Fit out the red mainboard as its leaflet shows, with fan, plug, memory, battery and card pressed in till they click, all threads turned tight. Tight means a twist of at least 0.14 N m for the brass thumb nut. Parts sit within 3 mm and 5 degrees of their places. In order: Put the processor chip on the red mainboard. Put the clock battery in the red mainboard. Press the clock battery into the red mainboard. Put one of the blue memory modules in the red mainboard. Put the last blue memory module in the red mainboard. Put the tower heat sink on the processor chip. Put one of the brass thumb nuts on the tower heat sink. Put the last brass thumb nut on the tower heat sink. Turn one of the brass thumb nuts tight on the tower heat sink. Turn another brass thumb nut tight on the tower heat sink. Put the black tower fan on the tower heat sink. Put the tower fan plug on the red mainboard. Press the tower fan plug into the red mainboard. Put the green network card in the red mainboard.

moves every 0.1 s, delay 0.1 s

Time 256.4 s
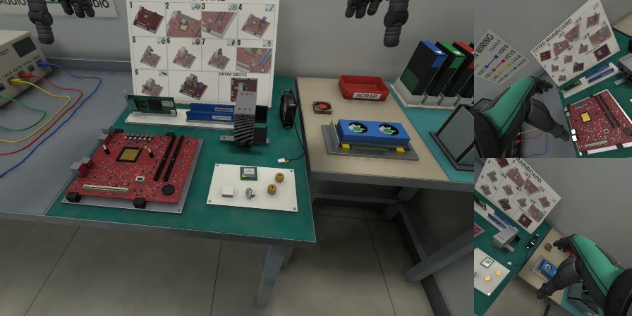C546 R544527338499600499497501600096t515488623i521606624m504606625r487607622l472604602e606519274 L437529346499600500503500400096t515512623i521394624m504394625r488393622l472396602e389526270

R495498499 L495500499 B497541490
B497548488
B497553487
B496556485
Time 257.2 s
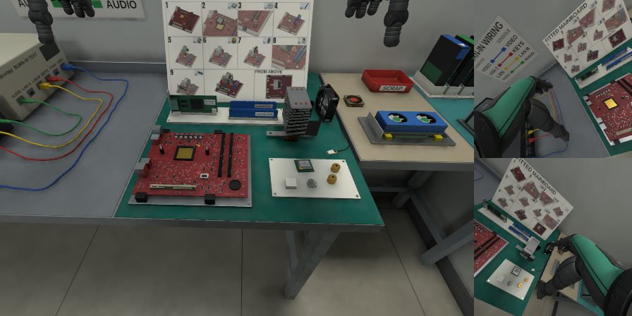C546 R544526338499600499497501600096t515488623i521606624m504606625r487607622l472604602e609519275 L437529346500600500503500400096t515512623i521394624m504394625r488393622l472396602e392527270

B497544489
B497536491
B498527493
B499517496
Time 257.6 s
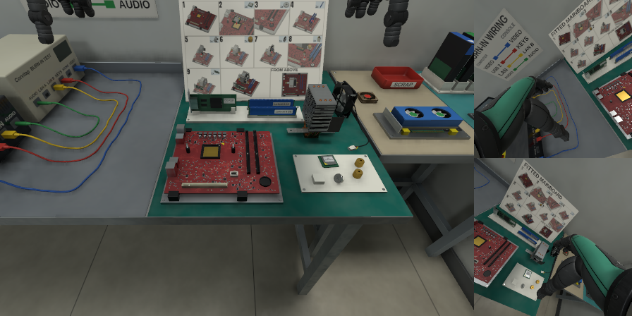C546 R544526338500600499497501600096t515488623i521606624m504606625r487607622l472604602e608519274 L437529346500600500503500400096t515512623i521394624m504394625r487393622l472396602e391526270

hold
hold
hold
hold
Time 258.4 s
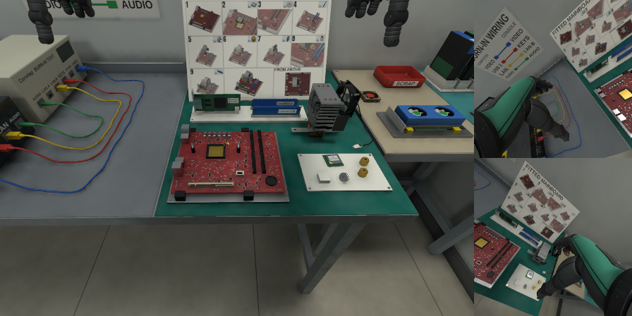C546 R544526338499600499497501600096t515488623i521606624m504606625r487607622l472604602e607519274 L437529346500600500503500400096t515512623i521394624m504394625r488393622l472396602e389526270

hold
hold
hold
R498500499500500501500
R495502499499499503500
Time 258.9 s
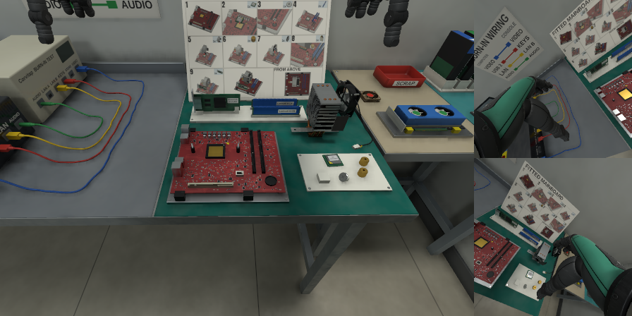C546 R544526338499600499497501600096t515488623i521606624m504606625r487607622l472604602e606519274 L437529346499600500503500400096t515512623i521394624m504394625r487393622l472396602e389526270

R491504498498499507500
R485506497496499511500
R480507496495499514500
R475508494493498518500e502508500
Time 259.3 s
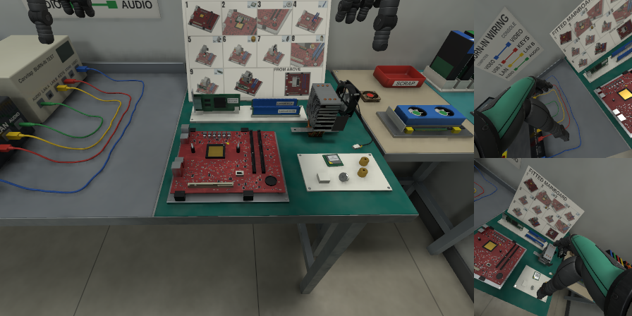C546 R540528338490599496496503600096t515488623i521606624m504606625r487607622l472604602e607521274 L437529346499600500503500400096t515512623i521394624m504394625r488393622l472396602e389526270

R471506492492499522500e504509498
R469504489489500525500e504510498
R466500487486501528500e504511498
R465495486484502532500e504514498
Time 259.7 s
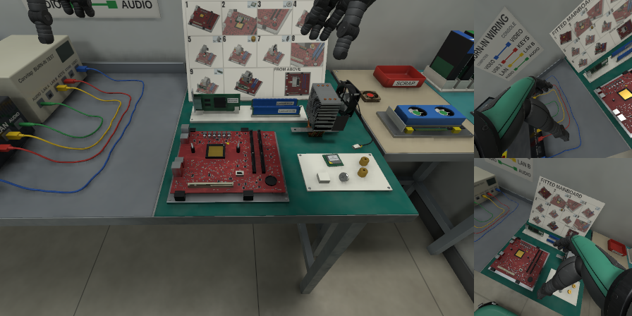C546 R526530334461590484492514599096t515488623i521606624m504606625r487607622l472604602e608525274 L437529346499600500503500400096t515512623i521394624m504394625r487393622l472396602e389526270

R465489485480503535500e505516497
R468483485476505538500e505517496
R473475488472507540500e506518495
R479468493467508542500e505518495
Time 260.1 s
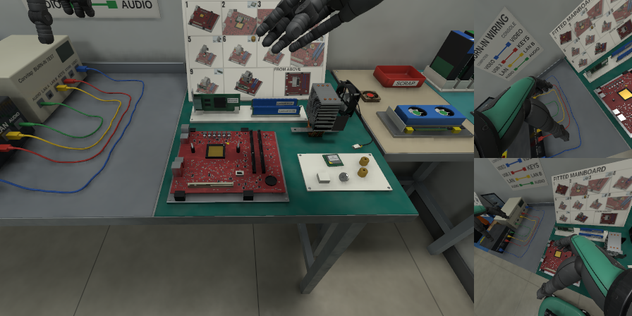C546 R508523326418545464483540590096t515488623i521606624m504606625r487607622l472604602e610533272 L437529346499600500503500400096t515512623i521394624m504394625r488393622l472396602e389527270

R487463500462509544500e505519494
R497459510457510545500e505519493
R504462520453511545500e503519495
R508469529451511544500e501517497
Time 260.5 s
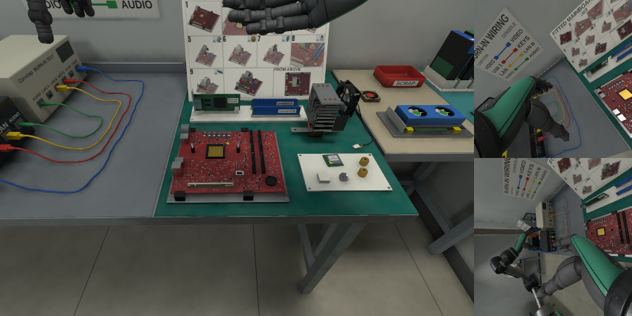C546 R504506327407477470462564567096t515488623i521606624m504606625r487607622l472604602e611538271 L437529346499600500503500400096t515512623i521394624m504394625r488393622l472396602e389526270

R507481535451510541500e497516501
R505493538451509539500
R503505538451508538500
R503517537451507537500
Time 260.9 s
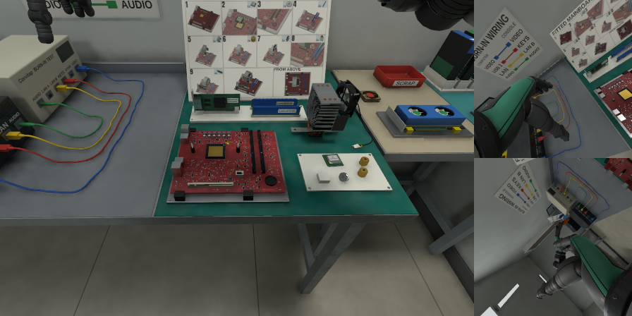C546 R508495343439423521428564526096t515488623i521606624m504606625r487607622l472604602e610545271 L437529346499600500503500400096t515512623i521394624m504394625r488393622l472396602e389526270

R503528535451507537500
R504539532451507537500e488514508
R504550527451508537500e489513507
R503558519452510537500e488513507
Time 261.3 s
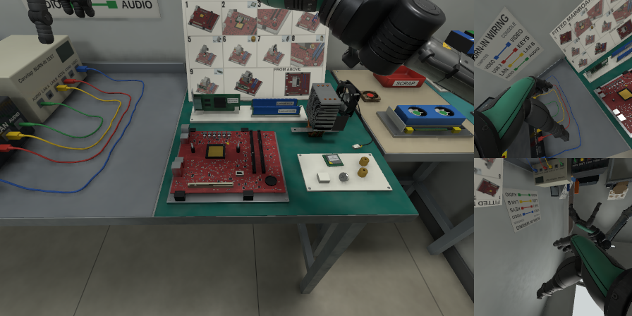C546 R512510363491447584402518500096t515488623i521606624m504606625r487607622l472604602e604553275 L437529346499600500503500400096t515512623i521394624m504394625r487393622l472396602e389527270

R503566511452512536500e488514506
R505570503453515535500e490512505
R514574497453518532500e494508502
R528566494456520526500e503499498
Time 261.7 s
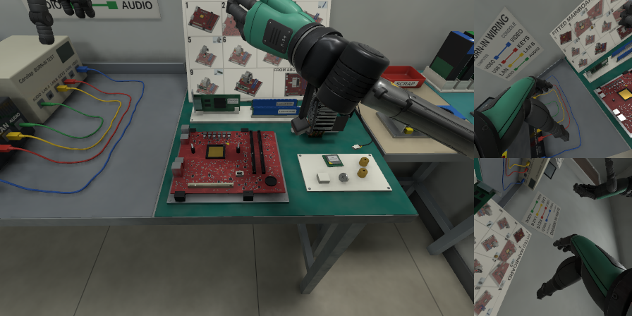C546 R514537368517509598405475519096t515488623i521606624m504606625r487607622l472604602e600557277 L437529346499600500503500400096t515512623i521394624m504394625r488393622l472396602e389527270

R539548493462518517500e512489493
R545529494470514511500e518483489
R545515493475511509500e520481487
R542509490478509509500e519482486
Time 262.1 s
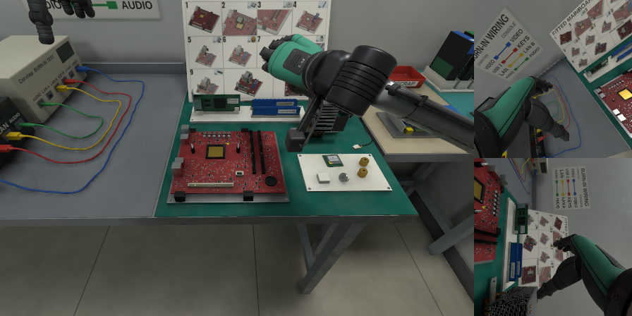C546 R529562364529564571423471557096t515488623i521606624m504606625r487607622l472604602e605554274 L437529346499600500503500400096t515512623i521394624m504394625r487393622l472396602e389527270

R538504488479508509500e517483485
R534501486481508509500e515483485
R530498483483507510500e514486484
R525497481484506510500e513487485
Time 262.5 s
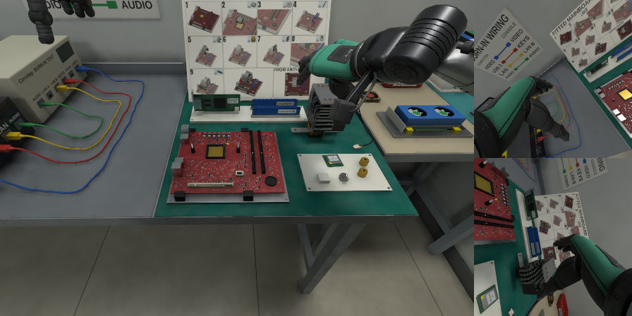C546 R546565358526586544435482573096t515488623i521606624m504606625r487607622l472604602e612547267 L437529346499600500503500400096t515512623i521394624m504394625r488393622l472396602e389526270

R521494482485506510500e511487486
R518493483487505509500e509489487
R515491483488504509500e508491487
R512492483490503508500e507493488
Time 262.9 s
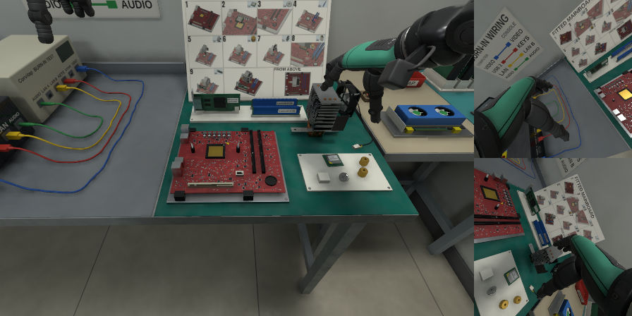C546 R555563349515596523443490582096t515488623i521606624m504606625r487607622l472604602e618541261 L437529346499600500503500400096t515512623i521394624m504394625r488393622l472396602e389526270

R510491485492503507500e506493489
R508492487493502507500
R506493490494502506500
R505495492495501504500
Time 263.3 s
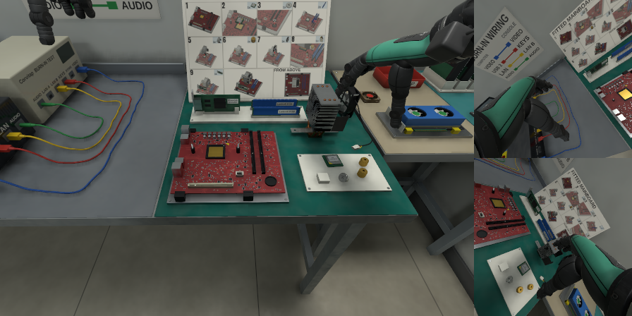C546 R559560342505599510447494585096t515488623i521606624m504606625r487607622l472604602e620539256 L437529346499600500503500400096t515512623i521394624m504394625r488393622l472396602e389527270

R504496494496501503500
R502497496
R500498498499500501500
hold
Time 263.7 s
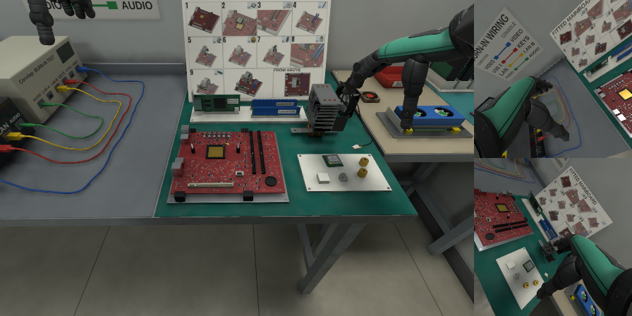C546 R560559339500600504449497586096t515488623i521606624m504606625r487607622l472604602e621538254 L437529346499600500503500400096t515512623i521394624m504394625r487393622l472396602e389527270

hold
hold
Rm500497500
Ri498500500m500480498r500487501l500497502
Ri496500500m500453483r500460494l502476507
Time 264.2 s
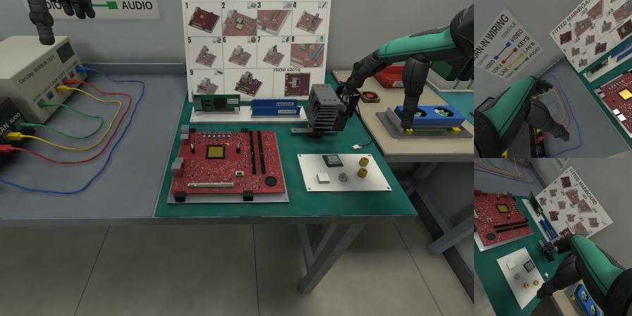C546 R560558339500600504449497586096t515488623i521606624m504606625r487607622l472604602e621538254 L437529346499600500503500400096t515512623i521394624m504394625r488393622l472396602e389527270

Ri495500500m502445459r502440468l506444494
Rm503462455r503451451l507440465
Ri498500500m502486469r503477455l504464454
Rl501493468
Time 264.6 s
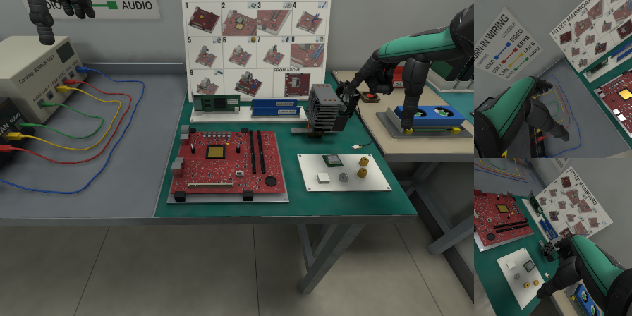C546 R560558339500600504449497586072t515488623i516605624m506546587r489544591l477547595e621538254 L437529346499600500503500400096t515512623i521394624m504394625r488393622l472396602e389527270

Rm500500496r500500492l500501486
Rt500501500i500499500r500501497l501501495
R498513502500506500500t500506502i500493502
R494532506500513500500t500511501i500488501r500500499
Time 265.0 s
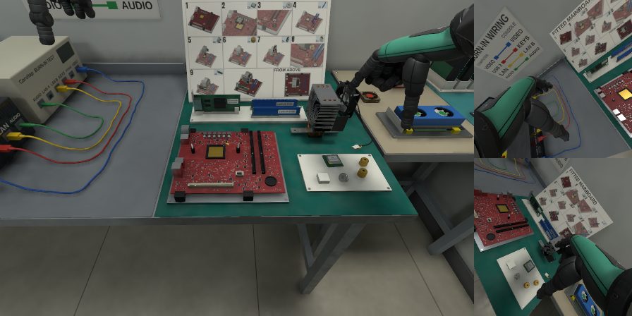C546 R560558339500600504449497586071t515488623i515605624m506544575r490540567l479539561e621538254 L437529346499600500503500400096t515512623i521394624m504394625r488393622l472396602e389527270

R489549509501519500500t500514500i500485497
R487557511501522500500t500511498i500489494e495513509
R488557510501521501500t500509493i500489487e493515511
R490551509501518501500t500511486i501489486e491516513
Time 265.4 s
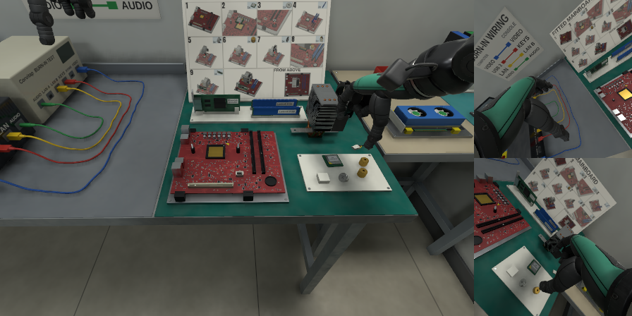C546 R556577343501600503472497596048t515503624i516587622m506544575r490540566l479539560e620542256 L437529346499600500503500400096t515512623i521394624m504394625r488393622l472396602e389527270

R493540506501511500500t500510485i501489489
R497528503t501510489i501490495
R500515501500501500500t501510495i500498499
R501506499t501511496i501493497m500500498r500500498l500500498
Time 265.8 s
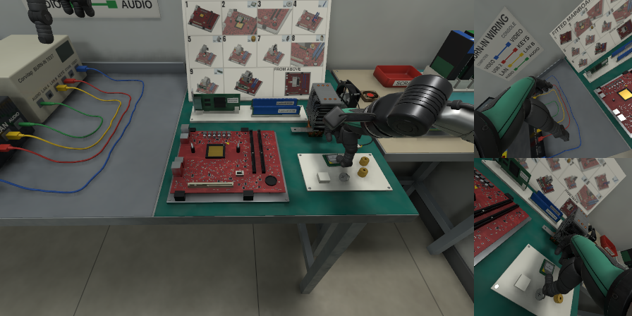C546 R553594345501600504489496599027t516516608i517573608m506544575r490540566l479539560e617548260 L437529346499600500503500400096t515512623i521394624m504394625r488393622l472396602e389526270

Rt500502499i500498500m500499500r499500500l500500499
Rt500500501m500500501
Rt500499501m500500501r500500501l500500501
Rt500506499i501493498m500500499r500500499l500500499
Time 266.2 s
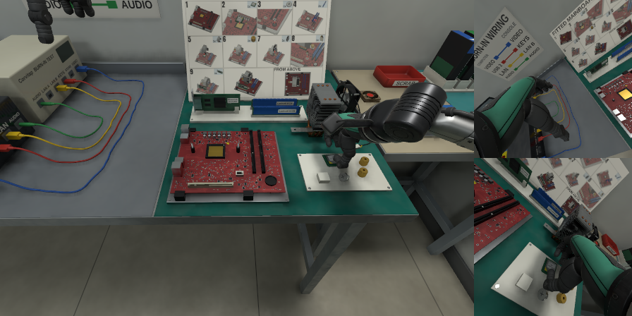C546 R554596345500600504489496599018t517523606i517569607m506543574r490540566l479539559e617548260 L437529346499600500503500400096t515512623i521394624m504394625r488393622l472396602e389526270

Rt500500499i500500501m500500499r501500500l501500500
Rt500499500i500502500l500500501
Rt500498501i499504501m500500501r500500501l500500501
Ri500501500
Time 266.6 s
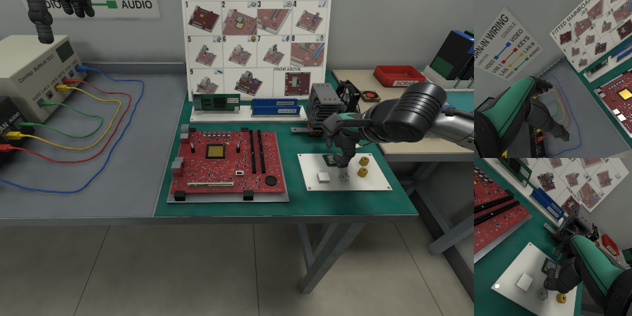C546 R554596345500600504489496599016t517525606i517568608m506543574r491540566l479539559e617548260 L437529346499600500503500400096t515512623i521394624m504394625r488393622l472396602e389526270

hold
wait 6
R500506500501500501500
R501513500501499502500
R502515500500498503500
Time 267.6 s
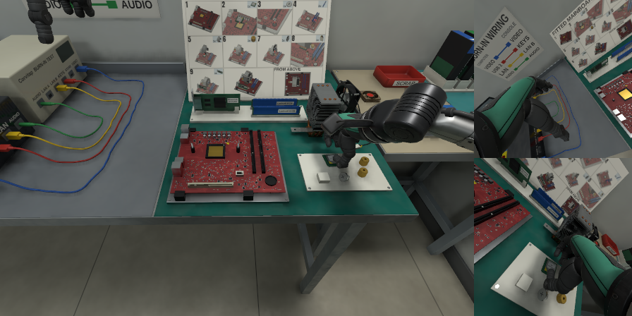C546 R554597345500600504489496599017t517524607i517569608m506543575r490540566l479539560e617549260 L437529346499600500503500400096t515512623i521394624m504394625r488393622l472396602e389526270

R502512500
R500507499501499502500
R500503499501500501500
hold
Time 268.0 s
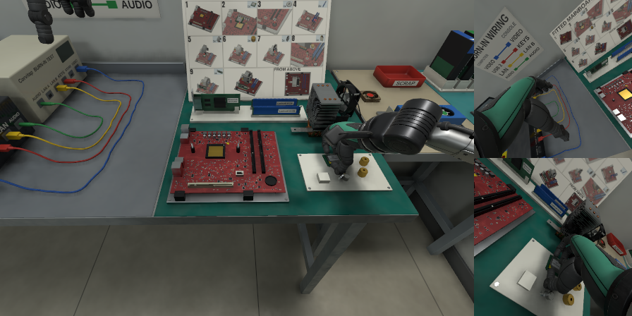C546 R554602345497600505487495599016t517525606i517569608m506543575r490540566l479539560e618550258 L437529346499600500503500400096t515512623i521394624m504394625r488393622l472396602e389526270

hold
Rt500498501
Rt500504500i500495500
hold
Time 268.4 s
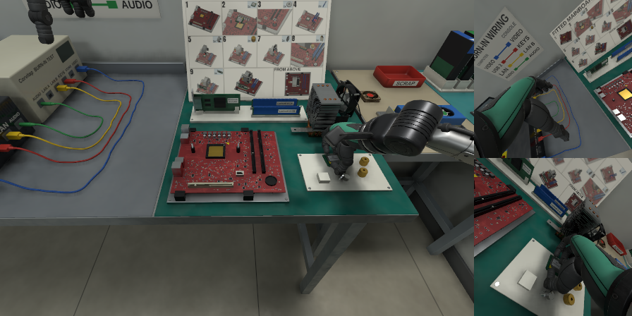C546 R554602346496600505488495599016t517526606i517569608m506543575r490540566l479539560e618550258 L437529346499600500503500400096t515512623i521394624m504394625r488393622l472396602e389526270

R500500500i501495500
Rt500499500i500498499
Rt501502499i501496498m500500498r500501498l500500498
Rt501505498i501494497m500500497r500500497l501500497
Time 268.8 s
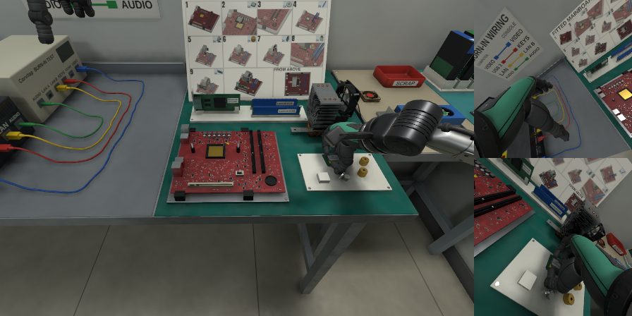C546 R554602346496600505488494599013t517527606i517567608m506543575r490540566l479539560e618550258 L437529346499600500503500400096t515512623i521394624m504394625r488393622l472396602e389526270

Rm500500497r500500497
Rt500506498i501493497m500500497r500500497l501501497
R500497499500499500500m500500497r500500497
R500490499500496500500m500500497r500500497l500500498
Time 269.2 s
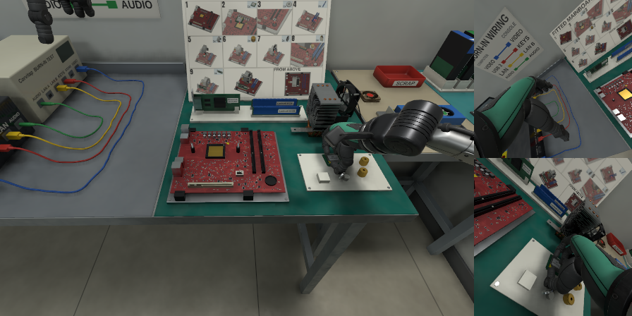C546 R554602346496600505488494599013t517527606i517567608m506543571r490540563l479539557e618550258 L437529346499600500503500400096t515512623i521394624m504394625r488393622l472396602e389526270

R500487498500488499500m500500497r500500497l500500498
R499492496500477499500
R498497494500469499500m500500497r500501497l500501498
R497499494501466499500
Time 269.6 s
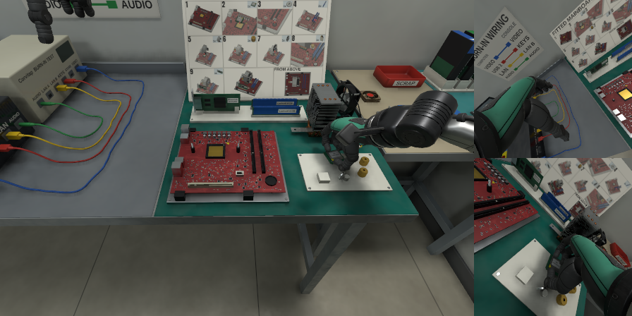C546 R554598344497600504470495595013t517527606i517566608m506543567r490540559l479540554e619548256 L437529346499600500503500400096t515512623i521394624m504394625r487393622l472396602e389526270

R497499495501466499500m500500497l500501498
R497499495501466498500m500501498r500501499
R497499494501465498500
R497499493500465499500e493502512
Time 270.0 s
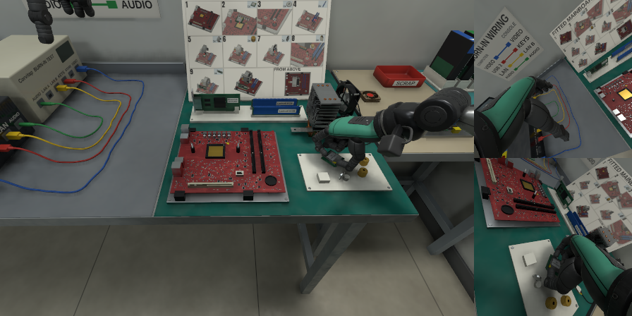C546 R552598342497600504428495569013t517527606i517566608m506544564r490541557l478541552e619547256 L437529346499600500503500400096t515512623i521394624m504394625r488393622l472396602e389526270

R497499494500465499500m500501499r499501499
R497498494501465498500
R496499494501465498500
R497499494500465498500
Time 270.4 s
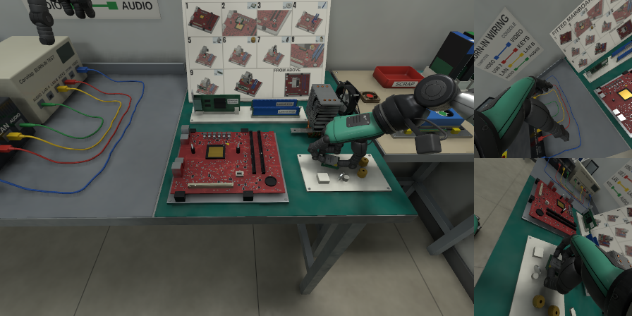C546 R551598340497600503403496524014t517527606i517566608m506545563r490542556l478541551e615550262 L437529346499600500503500400096t515512623i521394624m504394625r488393622l472396602e389527270

R497499494500466498500
R497498494500466498500
R497498494500466498500e481498523
R497499494501466498500
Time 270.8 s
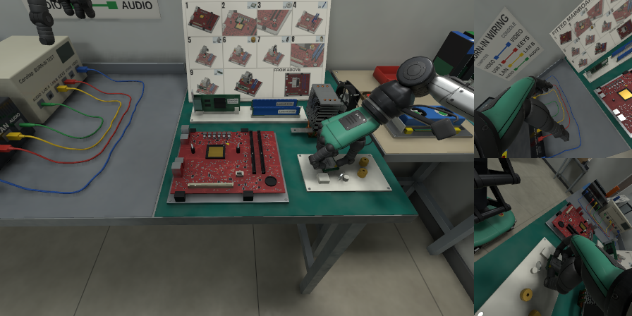C546 R550597337497600503404498474014t517527606i517566608m506545563r490542556l478541551e608552272 L437529346499600500503500400096t515512623i521394624m504394625r488393622l472396602e389527270

R497499495501466498500
R497499494500465498500
R497498494500465497500
R497498494501466497500e481493516
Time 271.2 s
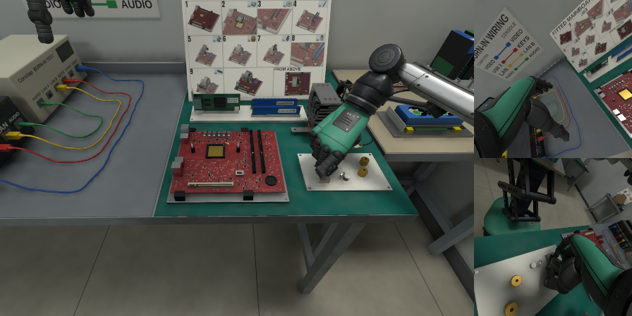C546 R549597334498600503434501425014t517527606i517566608m506545563r490542556l478541551e597551282 L437529346499600500503500400096t515512623i521394624m504394625r487393622l472396602e389526270

R497498494501466498500e485485514
R497498494500466498500e487479513
R498500495500469498500e488478511
R498501496500474498500e490480508
